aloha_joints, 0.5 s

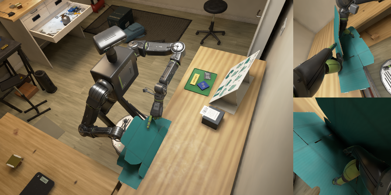R joints -22 29 20 136 42 -78 -5, 325 -303 875, 3 3 -100, 97 25 3, 96, tips 15 -8 123, 21 106 124, 4 107 125, -13 107 122, -28 104 102. L joints 98 15 -109 111 77 -35 23, 348 -105 960, -1 -1 -100, -16 99 -1, 0, tips 29 -78 85, 30 -148 92, 5 -40 64, -9 -38 58, -21 -38 54. Torso joints 454. Base. Camera 751 -705 2138, -36 49 -79, 87 47 -11
[1.704, 0.260, -1.903, 1.937, 1.345, -0.615, 0.396, 0.00, 0.029, -0.078, 0.085, 0.030, -0.148, 0.092, 0.005, -0.040, 0.064, -0.009, -0.038, 0.058, -0.021, -0.038, 0.054, -0.385, 0.501, 0.349, 2.375, 0.733, -1.360, -0.080, 1.00, 0.015, -0.008, 0.123, 0.021, 0.106, 0.124, 0.004, 0.107, 0.125, -0.013, 0.107, 0.122, -0.028, 0.104, 0.102, 0.454, 0.000, 0.000, 0.000]

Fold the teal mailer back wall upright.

[1.697, 0.316, -1.777, 1.625, 1.804, -0.808, -0.196, 0.00, 0.027, -0.084, 0.087, 0.024, -0.151, 0.086, 0.005, -0.039, 0.064, -0.009, -0.038, 0.058, -0.021, -0.038, 0.054, -0.370, 0.512, 0.327, 2.348, 0.734, -1.393, -0.070, 0.88, 0.016, -0.007, 0.123, 0.021, 0.106, 0.124, 0.005, 0.095, 0.128, -0.013, 0.107, 0.122, -0.028, 0.104, 0.102, 0.454, 0.000, 0.000, 0.000]
